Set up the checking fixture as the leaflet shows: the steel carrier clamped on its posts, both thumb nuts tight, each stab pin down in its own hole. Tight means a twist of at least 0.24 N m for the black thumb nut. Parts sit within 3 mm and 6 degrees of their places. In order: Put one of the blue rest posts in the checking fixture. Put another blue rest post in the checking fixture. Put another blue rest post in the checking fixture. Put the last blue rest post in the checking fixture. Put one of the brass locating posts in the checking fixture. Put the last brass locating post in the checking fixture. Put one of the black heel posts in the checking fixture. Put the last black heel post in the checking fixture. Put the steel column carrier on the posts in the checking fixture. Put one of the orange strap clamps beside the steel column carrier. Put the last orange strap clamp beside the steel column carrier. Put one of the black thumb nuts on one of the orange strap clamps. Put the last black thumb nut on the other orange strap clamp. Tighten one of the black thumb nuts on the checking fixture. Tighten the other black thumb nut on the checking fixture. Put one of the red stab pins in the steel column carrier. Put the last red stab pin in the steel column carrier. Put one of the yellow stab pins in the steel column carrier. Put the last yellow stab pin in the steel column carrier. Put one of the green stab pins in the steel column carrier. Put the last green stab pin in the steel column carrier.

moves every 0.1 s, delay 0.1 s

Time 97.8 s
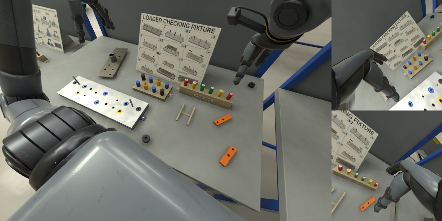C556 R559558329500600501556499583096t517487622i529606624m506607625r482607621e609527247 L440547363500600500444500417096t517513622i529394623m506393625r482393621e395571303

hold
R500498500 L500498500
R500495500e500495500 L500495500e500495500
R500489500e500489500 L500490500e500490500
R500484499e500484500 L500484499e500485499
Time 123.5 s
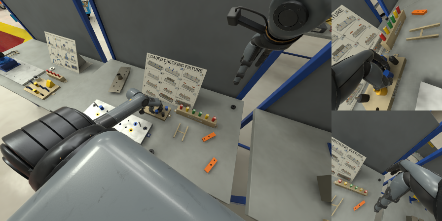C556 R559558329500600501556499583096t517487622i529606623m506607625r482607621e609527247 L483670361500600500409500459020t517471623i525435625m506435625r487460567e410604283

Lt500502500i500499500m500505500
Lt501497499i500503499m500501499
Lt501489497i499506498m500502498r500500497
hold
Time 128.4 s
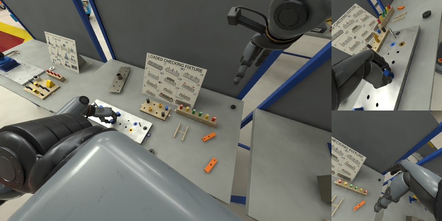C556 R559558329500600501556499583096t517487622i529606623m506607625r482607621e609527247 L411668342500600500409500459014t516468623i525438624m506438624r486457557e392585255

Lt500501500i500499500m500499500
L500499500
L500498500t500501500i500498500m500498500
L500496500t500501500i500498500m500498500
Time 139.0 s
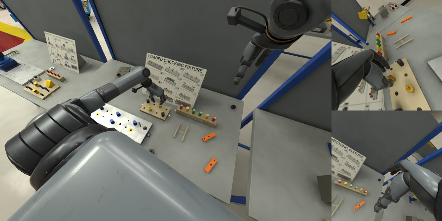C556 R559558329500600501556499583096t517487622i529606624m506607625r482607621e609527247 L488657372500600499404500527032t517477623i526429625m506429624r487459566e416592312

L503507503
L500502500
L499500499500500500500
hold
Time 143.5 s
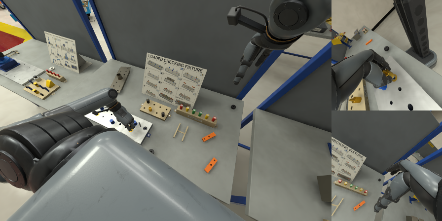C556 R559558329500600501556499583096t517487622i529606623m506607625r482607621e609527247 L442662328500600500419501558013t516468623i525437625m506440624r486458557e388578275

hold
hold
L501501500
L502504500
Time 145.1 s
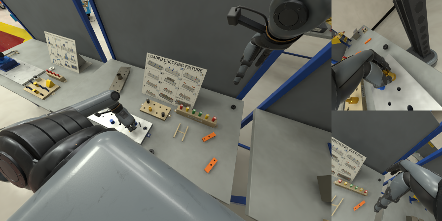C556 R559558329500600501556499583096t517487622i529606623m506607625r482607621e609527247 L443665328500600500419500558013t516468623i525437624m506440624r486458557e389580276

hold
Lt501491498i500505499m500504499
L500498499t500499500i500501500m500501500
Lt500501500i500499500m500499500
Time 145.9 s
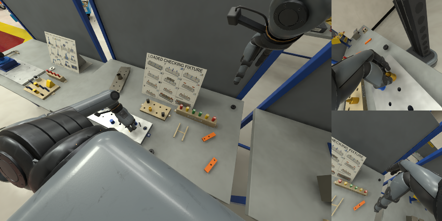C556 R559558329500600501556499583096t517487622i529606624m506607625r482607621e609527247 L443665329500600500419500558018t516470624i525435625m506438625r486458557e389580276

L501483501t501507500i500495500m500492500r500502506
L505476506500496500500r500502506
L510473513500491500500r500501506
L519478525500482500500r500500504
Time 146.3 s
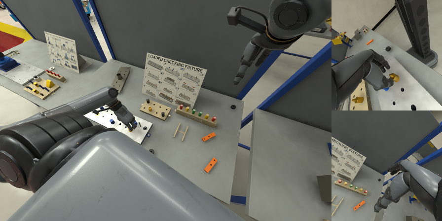C556 R559558329500600501556499583096t517487622i529606623m506607625r482607621e609527247 L444658330500600500418500557032t517477624i526429625m506430625r487460562e387577275

L527486536500474500500
L531494542500471500500
L532498543501470500500r500500501
L532501542501469500500
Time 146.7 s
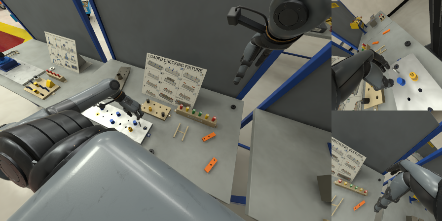C556 R559558329500600501556499583096t517487622i529606624m506607625r482607621e609527247 L454651343500600499404500526032t517478624i526429625m506429625r487460566e390581280

L531502541501470499500
L528507538501475499500
L524512532501481500500
L516515521501489500500
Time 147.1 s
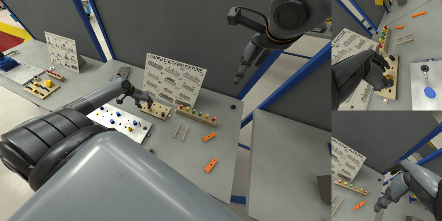C556 R559558329500600501556499583096t517487622i529606623m506607625r482607621e609527247 L467653361500600499401500485032t517478624i526429625m506429625r487460567e396588287

L508515510
L502510503501499500500
hold
L500500499
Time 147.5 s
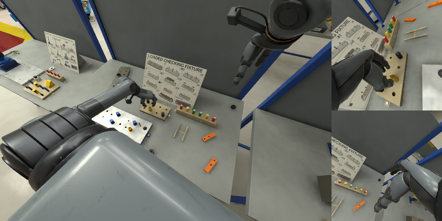C556 R559558329500600501556499583096t517487622i529606623m506607625r482607621e609527247 L471658366500600499403500475032t517478624i526429625m506429625r487460567e401592290

hold
L500501500t500499500i500501500
L500507501t500495499i500503499m500502499r500500499
L500514501t500498500i500501500m500502500r500501500
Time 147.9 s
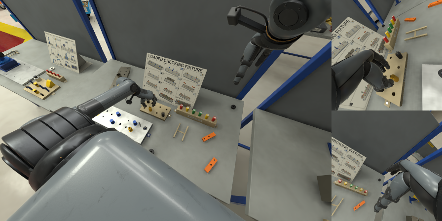C556 R559558329500600501556499583096t517487622i529606623m506607625r482607621e609527247 L472658366500600500403500475032t517478624i526429625m506429625r487460567e401593290

L500520500t500496500i500502500m500502500r500500499
L500522500t500501500i500500501m500500501r500500501
L500519500
L500514500i500499500
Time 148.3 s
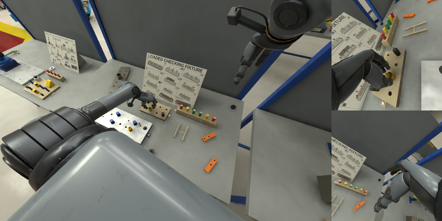C556 R559558329500600501556499583096t517487622i529606624m506607625r482607621e609527247 L472666367500600500403500475027t517474623i525431625m506431625r487460566e403595291

L500507500
L500502500
hold
hold
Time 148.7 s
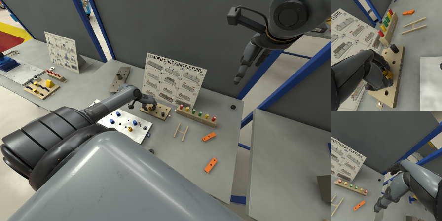C556 R559558329500600501556499583096t517487622i529606624m506607625r482607621e609527247 L472670367500600500403500475029t517476623i526430625m506430625r487460567e404596291

Lt500498501i500504500m500504500
Lt500492501i499506500m500506500
Lt500493500i499506500m500506500
Lt500494500i499506500m500506500
Lt500497499i500502499m500501499
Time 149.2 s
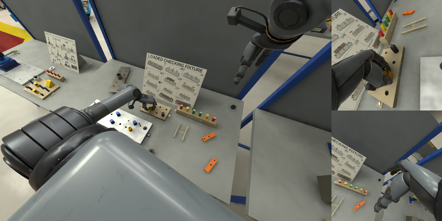C556 R559558329500600501556499583096t517487622i529606623m506607625r482607621e609527247 L471670367500600500403500475018t517470624i525436625m506436625r487460567e404596291

Lt501491497i500504498m500503498r500500498
Lt502485495i500506498m500505497r500500497
Lt502483495i499508498m500507497r500500497
L500498500i499509497r500500497
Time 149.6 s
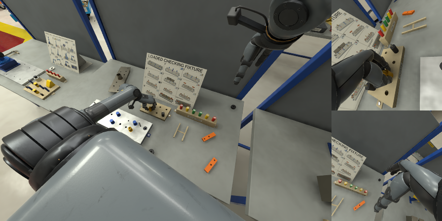C556 R559558329500600501556499583096t517487622i529606623m506607625r482607621e609527247 L471670367500600500403500475015t517468623i525436625m506437624r487460565e404596291

L500491500i499510497m500508497r500500497
L499482500r500500497
L495471499r500500497
L487464498
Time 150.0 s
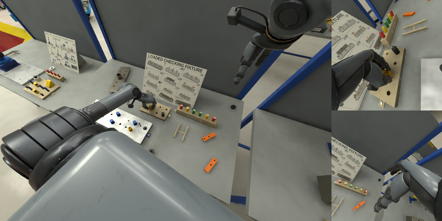C556 R559558329500600501556499583096t517487622i529606624m506607625r482607621e609527247 L471666367500600500403500475014t517467623i525437625m506438624r487460562e403595290

L470466496m500507497r500499497
L453474494
L442485494
L437494494r500499499
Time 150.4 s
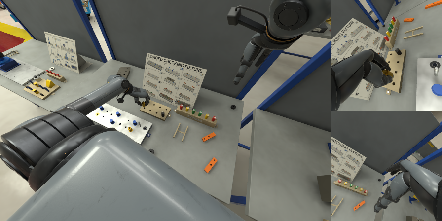C556 R559558329500600501556500583096t517487622i529606624m506607625r482607621e609527247 L459653365500600501403500475014t517467623i525437625m506438624r487459558e395587285

L435499494
L436500494
L436500494
L436500494
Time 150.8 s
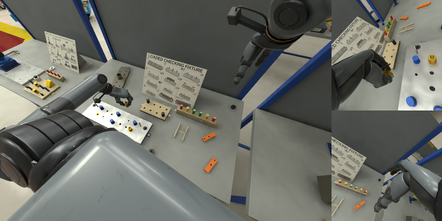C556 R559558329500600501556499583096t517487622i529606623m506607625r482607621e609527247 L432651363500600501403500475014t517467623i525437625m506438624r487458557e390582277

L436501493
L436501494
L436503494
L439506495500501500500
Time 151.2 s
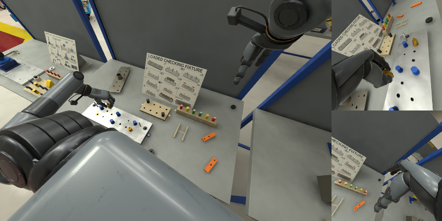C556 R559558329500600501556499583096t517487622i529606624m506607625r482607621e609527247 L404651361500600500403500475014t517467623i525437625m506438624r487458557e389580274

L450514496
L463521497
L479521498
L492516499
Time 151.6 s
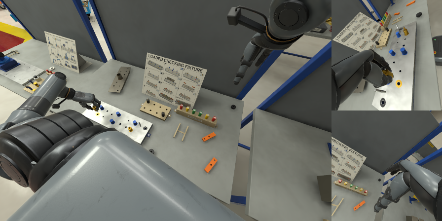C556 R559558329500600501556499583096t517487622i529606623m506607625r482607621e609527247 L383657359501600501403501476014t517467623i525437625m506438624r487458557e390581280

L498509500
hold
hold
hold
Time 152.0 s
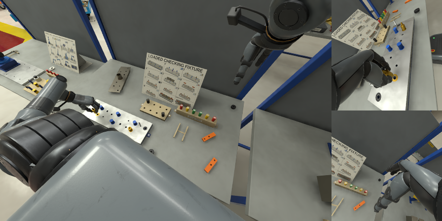C556 R559558329500600501556499583096t517487622i529606624m506607625r482607621e609527247 L380662358500600500403500476014t517467623i525437625m506438624r487458557e392583283

hold
L500502500
L500504499
L501505499
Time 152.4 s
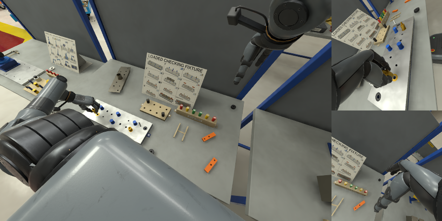C556 R559558329500600501556499583096t517487622i529606623m506607625r482607621e609527247 L380663358500600500403500476014t517467623i525437625m506438624r487458557e392583283

L501505499
L500505500
L500505500
L500505500
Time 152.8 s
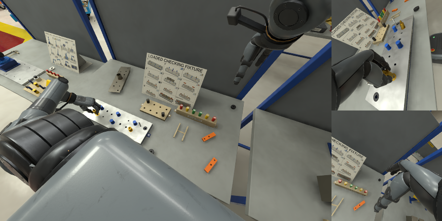C556 R559558329500600501556499583096t517487622i529606623m506607625r482607621e609527247 L380665358500600500403500476014t517467623i525437625m506438624r487458557e393584284

L500505499
L500505500
L500505500
L500505500
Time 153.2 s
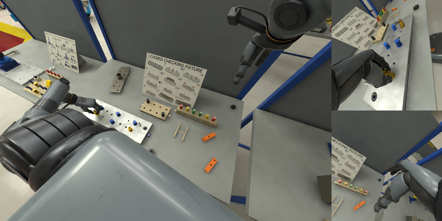C556 R559558329500600501556499583096t517487622i529606623m506607625r482607621e609527247 L380667358500600500403500476014t517467623i525437625m506438624r487458557e394585285

L500505500
L500504500
hold
hold
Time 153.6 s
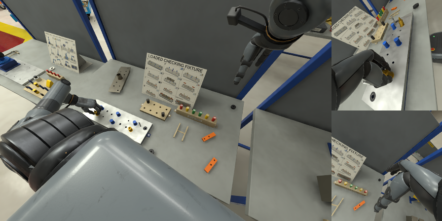C556 R559558329500600501556499583096t517487622i529606623m506607625r482607621e609527247 L380669359500600500403500476013t517467623i525437625m506438624r487458557e394586287

Lt501485495m500506498r500499499
hold
Lt500491498i500505499m500503499
Lt500499500i500501500m500501500r500501501
Lt500501500i500499500m500499500
L500500500t500501500i500498500m500498500
Lt500502500i500498500m500498500
L500499499t500502500i500497500m500497500
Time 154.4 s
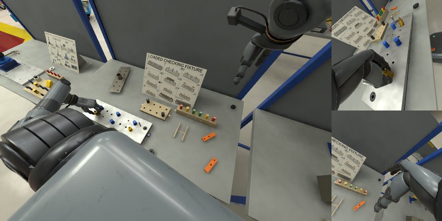C556 R559558329500600501556499583096t517487622i529606623m506607625r482607621e609527247 L380669358500600500403500476017t516470624i525435625m506437624r487458557e394586286

L501495499t500508500i501494500m500493500r500501503
L501487499m500494500r500501505e493492494
L502478500i500497500r500501506
L506470502500499500500r500501506
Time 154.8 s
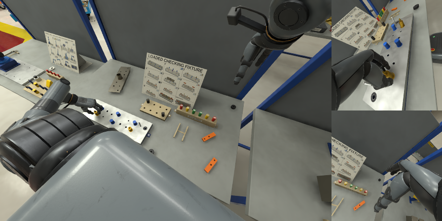C556 R559558329500600501556499583096t517487622i529606623m506607625r482607621e609527247 L380667358500600500403500476030t516476624i526430625m506430624r487459560e393584285

L517468506
L534472511500498500500
L548480515500497500500
L556489517500496500500r500500501e499499497
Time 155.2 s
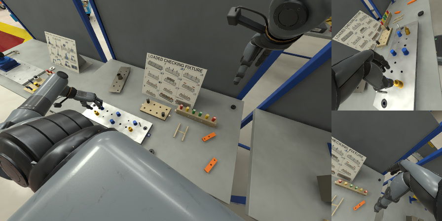C556 R559558329500600501556499583096t517487622i529606624m506607625r482607621e609527247 L388654361500600500403500474032t516478624i526429625m506429624r487460566e390580279

L559496519500496500500
L559500519500496499500
L559500519500496499500
L559500518500496500500
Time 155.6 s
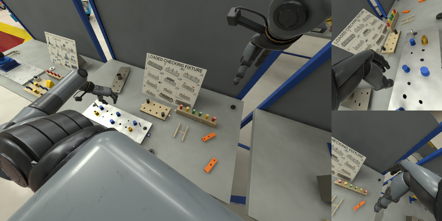C556 R559558329500600501556499583096t517487622i529606623m506607625r482607621e609527247 L412652369499600500405499468032t516478624i526429625m506429624r487460567e390581280

L560500519501496500500
L560500519501496500500
L559500519500496499500
L558501519500496499500
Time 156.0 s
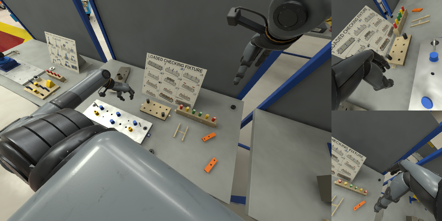C556 R559558329500600501556499583096t517487622i529606624m506607625r482607621e609527247 L441652378499600499407499462032t516478624i526429625m506429624r487460567e396586290

L554505517501497500500
L545509514501498500500
L533513510
L518514506
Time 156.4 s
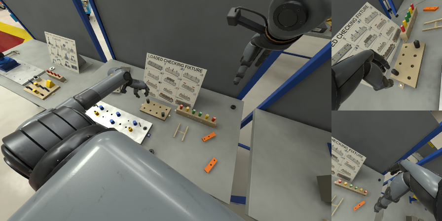C556 R559558329500600501556499583096t517487622i529606623m506607625r482607621e609527247 L461654384499600499409499459032t516478624i526429625m506429624r487460567e402590297

L507511502
L502506500
hold
hold
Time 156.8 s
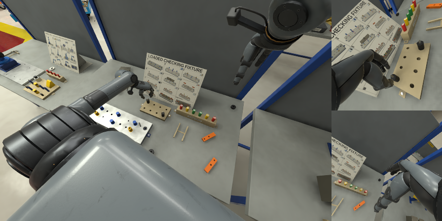C556 R559558329500600501556499583096t517487622i529606623m506607625r482607621e609527247 L466659385500600499409499459032t516478624i526429625m506429624r487460567e406592300

hold
L499506499t501497500i500502500m500501500
L499514498t501493499i500504499m500503499r500500498
L500519498t500497500i500502500m500501500r500499500
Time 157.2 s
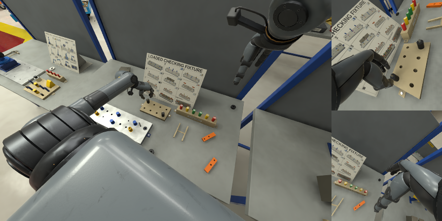C556 R559558329500600501556499583096t517487622i529606623m506607625r482607621e609527247 L466660385500600500409500459030t517476624i526430625m506430624r487460567e406593300

L500521499t500501500
L500518500501500500500i500499500r500500501
L500513500
L500507500
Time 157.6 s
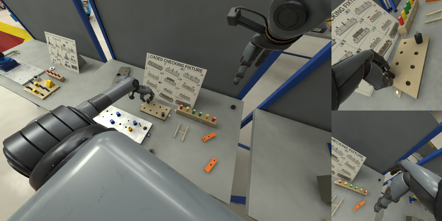C556 R559558329500600501556499583096t517487622i529606623m506607625r482607621e609527247 L466668385500600500409500459028t517475624i526431625m506431624r487460567e409595299

hold
hold
Lt500497500i500502500m500502500
Lt500495500i499507500m500508500
Lt500495500i499510500m500510500
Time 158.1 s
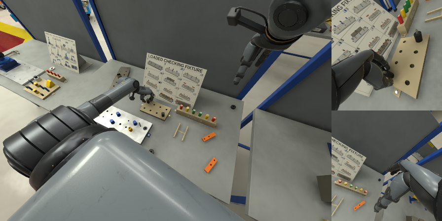C556 R559558329500600501556499583096t517487622i529606623m506607625r482607621e609527247 L466669385500600500409500459026t517474624i525432624m506432624r487460567e409596300

Lt500496500i500504500m500505500
Lt500496500i500498500m500504500
Lt500496499i500502499m500501499
Lt501491497i499507498m500504498r500500497
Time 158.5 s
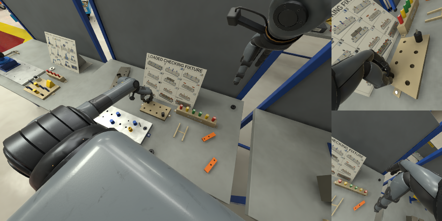C556 R559558329500600501556499583096t517487622i529606623m506607625r482607621e609527247 L466669385500600500409500459017t517470624i525436625m506439625r487460567e409596300

Lt501489496m500505497
L500498499t501490497r500500497
L500490499i499507498m500506498r500500497
L500480500r500500497
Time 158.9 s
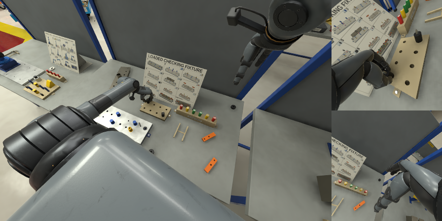C556 R559558329500600501556499583096t517487622i529606623m506607625r482607621e609527247 L466669384500600500409500459014t517469623i525437624m506440624r487460563e409596299

L498467500500499500500r500500497
L494456499500497500500
L482450498500494500500t501489497r500500497
L467453496499491500500t501487497i499508498
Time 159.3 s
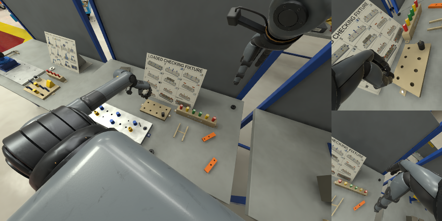C556 R559558329500600501556499583096t517487622i529606624m506607625r482607621e609527247 L464654385500600501410500456014t517469623i525438624m506440624r487460560e404592298

L451467495499489499500t502485496i499509498m500506498r500499498
L439483495500488500500m500507497
L433494495500487500500t502485495i499509497r500499499
L433499495499487500500r500499499
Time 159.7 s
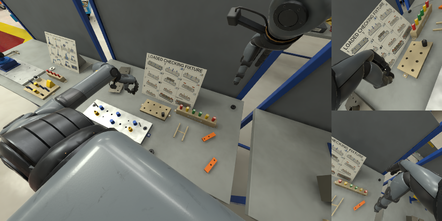C556 R559558329500600501556499583096t517487622i529606623m506607625r482607621e609527247 L442641383500600501419500441014t517469623i525438625m506440624r487459558e394584289

L433500495499487500500
L433500495500487500500
L433500495500487500500e493493484
L433500495500487500500
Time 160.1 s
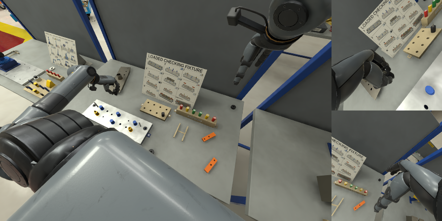C556 R559558329500600501556499583096t517487622i529606623m506607625r482607621e609527247 L413641381501600500432501427013t517469623i525438625m506440624r487458557e390582278

L433500495500487500500
L434503494499487501500
L438512495499488501500
L444522496500489500500
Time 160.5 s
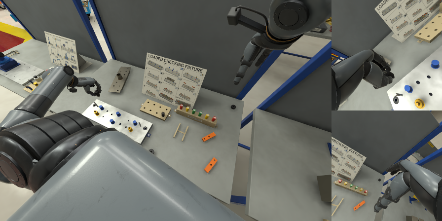C556 R559558329500600501556499583096t517487622i529606623m506607625r482607621e609527247 L384642379500600500447500415013t517469623i525438625m506440624r487458557e389580275

L460533498500492500500
L476539499500495501500
L490533500
L497522500
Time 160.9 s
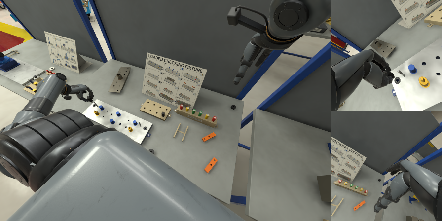C556 R559558329500600501556499583096t517487622i529606624m506607625r482607621e609527247 L369657378501600500457500410013t517469623i525438625m506440624r487458557e392584280

L501510500
L501503499
hold
hold
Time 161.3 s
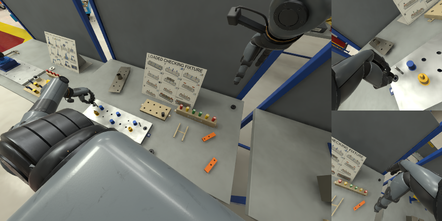C556 R559558329500600501556499583096t517487622i529606623m506607625r482607621e609527247 L369661378500600500456500410013t517469623i525438625m506440624r487458557e394586283

hold
L500502500
L500504500
L501505500
L501505500
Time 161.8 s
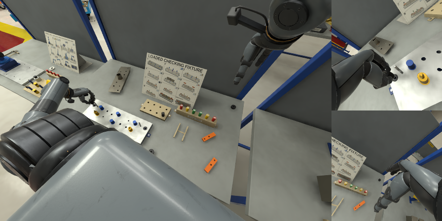C556 R559558329500600501556499583096t517487622i529606624m506607625r482607621e609527247 L369662378500600500456500410013t517469623i525438625m506440624r487458557e394587283

L500505500
L500504500
L500504500
L500505499
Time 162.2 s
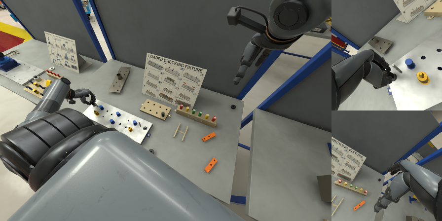C556 R559558329500600501556499583096t517487622i529606623m506607625r482607621e609527247 L369664378500600500456500410013t517469623i525438625m506440624r487458557e395588284

L500505499
L500505500
L500505500
L500505499
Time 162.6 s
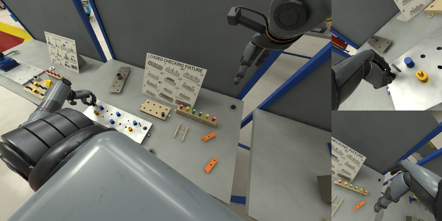C556 R559558329500600501556499583096t517487622i529606624m506607625r482607621e609527247 L369667378500600500456500410013t517469623i525438625m506440624r487458557e396588285

L500504499
hold
hold
hold
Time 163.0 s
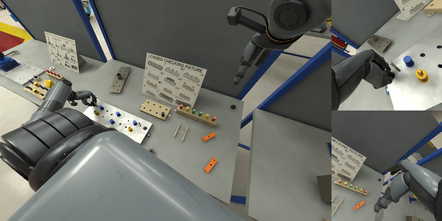C556 R559558329500600501556499583096t517487622i529606623m506607625r482607621e609527247 L369668378500600500456500410013t517469623i525438625m506440624r487458557e396589286

Lt502488497i499507498m500505498r500499500
Lt501495499i500503499m500502499
L500500500t500501500i500499500m500499500r500501500
Lt500501500i500499500m500499500r500501500
L500499500t500502500i500498500m500498500
L500497500t500502500i500498500m500498500
L500490499t500505500i501495500m500494500r500500501
